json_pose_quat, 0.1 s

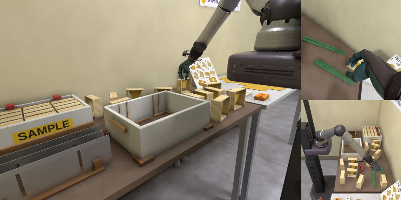R 639 -226 916, 0 0 -100, 100 -7 0, 19, tips 15 30 124, 24 64 125, 6 64 125, -10 40 67, -22 39 60. Base. Camera -129 680 1145, 75 -59 -31, -63 -78 -5
{"arm": {"position": [0.639, -0.226, 0.916], "rotation": [0.002, -0.730, -0.684, 0.002], "gripper": 0.019, "thumb": [0.015, 0.030, 0.124], "index": [0.024, 0.064, 0.125], "middle": [0.006, 0.064, 0.125], "ring": [-0.010, 0.040, 0.067], "little": [-0.022, 0.039, 0.060]}, "base": [0.000, 0.000, 0.000]}

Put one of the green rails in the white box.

{"arm": {"position": [0.639, -0.226, 0.850], "rotation": [-0.001, -0.730, -0.683, 0.001], "index": [0.023, 0.064, 0.125], "middle": [0.006, 0.063, 0.126], "ring": [-0.010, 0.041, 0.066], "little": [-0.021, 0.039, 0.060]}}
